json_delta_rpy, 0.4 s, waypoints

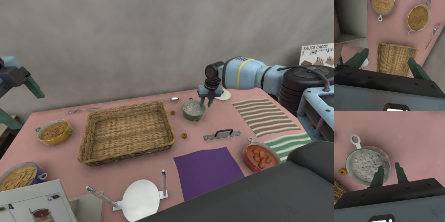R 607 -397 864, 0 1 -100, -27 -96 -1, 32. L 530 261 1112, 0 1 -100, 99 -16 0, 110. Base. Head -18 46. Camera 163 -25 1367, 66 -22 -72, -31 -95 0

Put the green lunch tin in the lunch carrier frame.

{"right": {"position": {"x": -0.1, "y": 0.2, "z": -14.1}}, "left": {"position": {"x": 0.1, "y": 0.0, "z": -0.3}}, "base": {"forward": 0.1, "left": 0.0, "turn_left": 0.0}}
